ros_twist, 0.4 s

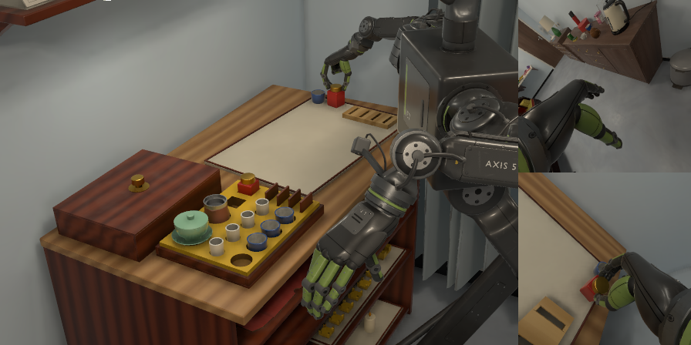R 115 -798 876, 4 -1 -100, 84 -54 4, 33, tips 14 20 124, 24 69 126, 6 68 125, -10 42 56, -22 42 51. L 339 488 1098, 0 0 -100, -92 -38 0, 96, tips 15 12 123, 21 -106 124, 4 -106 125, -13 -107 122, -28 -104 102. Base. Camera 497 1296 1750, -5 -87 -49, -99 9 -6

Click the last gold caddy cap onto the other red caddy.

right_twist: {linear: {x: 0.000, y: 0.000, z: 0.000}, angular: {x: 0.00, y: 0.00, z: 0.00}}
right_gripper: {position: 0.051}
right_thumb: {thumb_x: 0.000, thumb_y: -0.012, thumb_z: 0.000}
right_index: {index_x: 0.000, index_y: 0.026, index_z: 0.000}
right_middle: {middle_x: 0.000, middle_y: 0.026, middle_z: 0.001}
right_ring: {ring_x: 0.000, ring_y: -0.002, ring_z: 0.020}
right_little: {little_x: 0.002, little_y: -0.006, little_z: 0.018}
left_twist: {linear: {x: 0.000, y: 0.000, z: 0.000}, angular: {x: 0.00, y: 0.00, z: 0.00}}
left_gripper: {position: 0.096}
left_thumb: {thumb_x: 0.000, thumb_y: 0.000, thumb_z: 0.000}
left_index: {index_x: 0.000, index_y: 0.000, index_z: 0.000}
left_middle: {middle_x: 0.000, middle_y: 0.000, middle_z: 0.000}
left_ring: {ring_x: 0.000, ring_y: 0.000, ring_z: 0.000}
left_little: {little_x: 0.000, little_y: 0.000, little_z: 0.000}
cmd_vel: {linear: {x: 0.000, y: 0.000}, angular: {z: 0.000}}
